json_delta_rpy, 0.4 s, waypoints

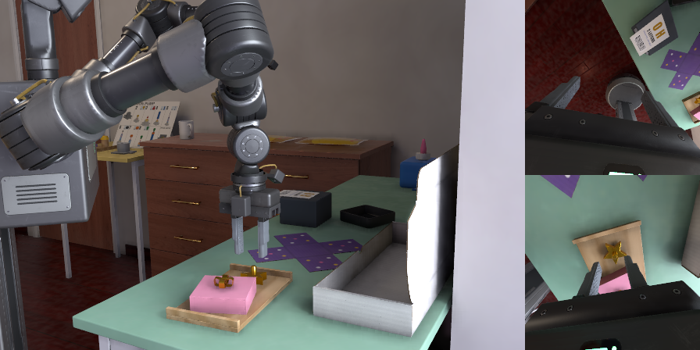R 436 -229 75, 0 0 -100, 76 -65 0, 42. L 551 313 306, 0 0 -100, 0 -100 0, 110. Base. Camera 231 -1219 413, 22 96 -19, 97 -23 -2

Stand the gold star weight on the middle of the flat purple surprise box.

{"right": {"position": {"x": -0.4, "y": -0.7, "z": -5.0}, "rotation": {"roll": 0.1, "pitch": 0.0, "yaw": 0.0}}, "left": {"position": {"x": -0.5, "y": 0.2, "z": -0.2}}}
